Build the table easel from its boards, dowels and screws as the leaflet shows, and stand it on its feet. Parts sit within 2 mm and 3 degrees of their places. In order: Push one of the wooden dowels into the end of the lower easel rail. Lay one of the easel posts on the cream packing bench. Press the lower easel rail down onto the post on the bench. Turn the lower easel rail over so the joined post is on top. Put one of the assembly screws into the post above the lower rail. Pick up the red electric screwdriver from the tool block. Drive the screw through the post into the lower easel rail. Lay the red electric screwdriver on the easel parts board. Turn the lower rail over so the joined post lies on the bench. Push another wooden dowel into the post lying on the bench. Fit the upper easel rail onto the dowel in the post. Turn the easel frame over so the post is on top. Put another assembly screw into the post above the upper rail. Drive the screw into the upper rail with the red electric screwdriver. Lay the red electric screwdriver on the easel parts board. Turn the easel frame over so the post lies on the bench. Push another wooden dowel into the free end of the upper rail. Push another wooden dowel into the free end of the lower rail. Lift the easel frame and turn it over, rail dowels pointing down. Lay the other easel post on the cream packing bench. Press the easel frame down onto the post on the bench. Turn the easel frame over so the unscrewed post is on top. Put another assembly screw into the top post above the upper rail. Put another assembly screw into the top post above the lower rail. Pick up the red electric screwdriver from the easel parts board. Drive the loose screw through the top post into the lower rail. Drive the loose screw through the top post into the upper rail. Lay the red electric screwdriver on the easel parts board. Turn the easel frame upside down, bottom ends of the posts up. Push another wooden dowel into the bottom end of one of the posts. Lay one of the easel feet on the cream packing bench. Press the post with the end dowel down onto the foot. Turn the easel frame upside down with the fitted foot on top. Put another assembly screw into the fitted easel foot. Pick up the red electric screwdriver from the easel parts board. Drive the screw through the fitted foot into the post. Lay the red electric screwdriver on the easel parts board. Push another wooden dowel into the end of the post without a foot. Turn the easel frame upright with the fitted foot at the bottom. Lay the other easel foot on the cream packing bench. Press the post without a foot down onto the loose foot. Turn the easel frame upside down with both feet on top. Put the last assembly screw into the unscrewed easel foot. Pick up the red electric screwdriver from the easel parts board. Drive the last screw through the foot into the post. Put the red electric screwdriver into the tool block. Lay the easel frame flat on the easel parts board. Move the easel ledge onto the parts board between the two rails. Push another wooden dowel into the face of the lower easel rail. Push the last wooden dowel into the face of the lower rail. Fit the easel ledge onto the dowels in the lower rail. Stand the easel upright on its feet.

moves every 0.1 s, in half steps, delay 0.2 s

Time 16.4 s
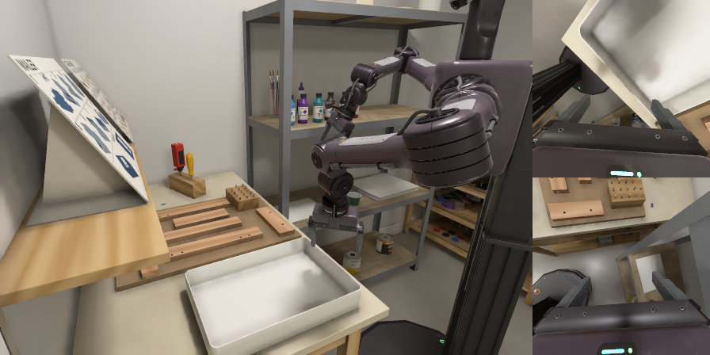C521 R565581540461591511471477593110e648500578 L552621427511598516409503541110e563528349

L514494504497534508500e478490518
L510494502497532508500e481486515
L507494496496530509500e482486516
Re497498499 L506494495495528507500e483482516
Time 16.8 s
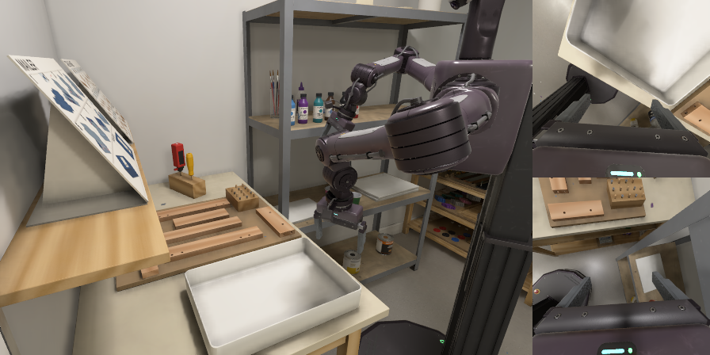C521 R565581540461591511471477593110e648500578 L554620428509599512423499564110e559525352

L503494494495526507500e486482516
L501494493495524507500e489482513
L502494490495522507500e488482515
L501496488496520505500e490482515
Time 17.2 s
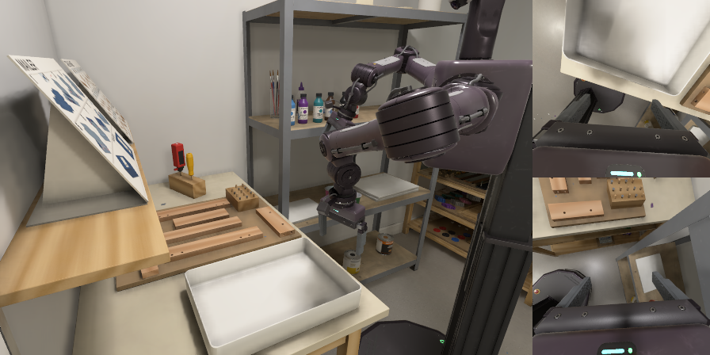C521 R565581540461591511471477593110e648500578 L554619427505600506438498579110e556521355

L499494489496516505500e492484511
L499494489496514505500e495488507
L500496491496512505500e493488508
L500496491497510504500e494486510
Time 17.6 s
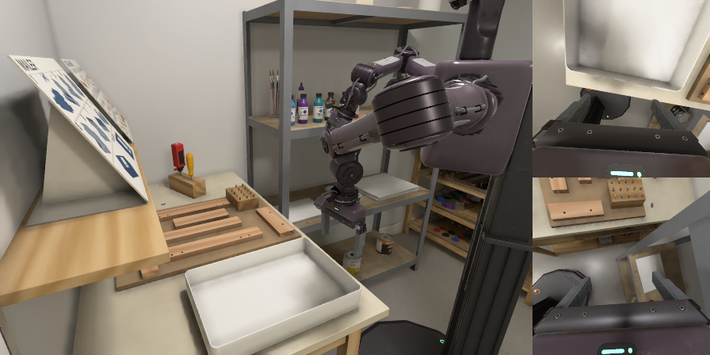C521 R565581540461591511471477593110e648500578 L554618424502600502450499586110e555518356

L501496493496506502500e495492507
L500498496498504501500e497496504
hold
hold
